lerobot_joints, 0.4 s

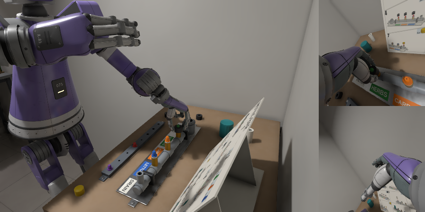R joints 38 57 -9 127 -88 35 -125, 416 -106 1316, 4 97 -24, 95 4 30, 96, tips 15 -12 123, 21 106 124, 4 106 125, -13 107 122. L joints 33 35 -40 118 5 -106 82, 419 214 939, 1 0 -100, -73 -68 0, 27, tips 15 -24 124, 24 -66 126, 6 -66 126, -10 -40 66. Torso joints 529. Base. Camera 712 -427 1356, -46 78 -42, 87 49 -4
{"right_j1.pos": 37.5, "right_j2.pos": 57.0, "right_j3.pos": -9.3, "right_j4.pos": 127.5, "right_j5.pos": -87.9, "right_j6.pos": 35.4, "right_j7.pos": -124.9, "right_grip.pos": 100, "right_thumb_x.pos": 15.0, "right_thumb_y.pos": -12.0, "right_thumb_z.pos": 123.1, "right_index_x.pos": 21.1, "right_index_y.pos": 105.6, "right_index_z.pos": 124.2, "right_middle_x.pos": 4.0, "right_middle_y.pos": 106.3, "right_middle_z.pos": 125.3, "right_ring_x.pos": -12.5, "right_ring_y.pos": 106.7, "right_ring_z.pos": 121.6, "left_j1.pos": 32.6, "left_j2.pos": 35.4, "left_j3.pos": -40.2, "left_j4.pos": 117.8, "left_j5.pos": 4.7, "left_j6.pos": -105.7, "left_j7.pos": 81.9, "left_grip.pos": 28, "left_thumb_x.pos": 14.9, "left_thumb_y.pos": -23.7, "left_thumb_z.pos": 124.3, "left_index_x.pos": 24.4, "left_index_y.pos": -66.2, "left_index_z.pos": 125.8, "left_middle_x.pos": 6.2, "left_middle_y.pos": -65.9, "left_middle_z.pos": 125.9, "left_ring_x.pos": -10.1, "left_ring_y.pos": -40.1, "left_ring_z.pos": 65.8, "t1.pos": 528.5, "forward.pos": 0.0, "left.pos": 0.0, "turn_left.pos": 0.0}

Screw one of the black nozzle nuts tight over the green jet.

{"right_j1.pos": 37.5, "right_j2.pos": 56.9, "right_j3.pos": -9.4, "right_j4.pos": 127.5, "right_j5.pos": -88.0, "right_j6.pos": 35.4, "right_j7.pos": -124.9, "right_grip.pos": 100, "right_thumb_x.pos": 14.9, "right_thumb_y.pos": -12.0, "right_thumb_z.pos": 123.1, "right_index_x.pos": 21.1, "right_index_y.pos": 105.6, "right_index_z.pos": 124.2, "right_middle_x.pos": 3.9, "right_middle_y.pos": 106.3, "right_middle_z.pos": 125.3, "right_ring_x.pos": -12.6, "right_ring_y.pos": 106.7, "right_ring_z.pos": 121.6, "left_j1.pos": 32.4, "left_j2.pos": 39.1, "left_j3.pos": -41.1, "left_j4.pos": 119.4, "left_j5.pos": 7.9, "left_j6.pos": -100.1, "left_j7.pos": 78.0, "left_grip.pos": 10, "left_thumb_x.pos": 16.9, "left_thumb_y.pos": -43.1, "left_thumb_z.pos": 119.1, "left_index_x.pos": 22.8, "left_index_y.pos": -56.2, "left_index_z.pos": 122.6, "left_middle_x.pos": 6.2, "left_middle_y.pos": -56.7, "left_middle_z.pos": 121.7, "left_ring_x.pos": -10.1, "left_ring_y.pos": -40.2, "left_ring_z.pos": 62.8, "t1.pos": 528.7, "forward.pos": 0.0, "left.pos": 0.0, "turn_left.pos": 0.0}
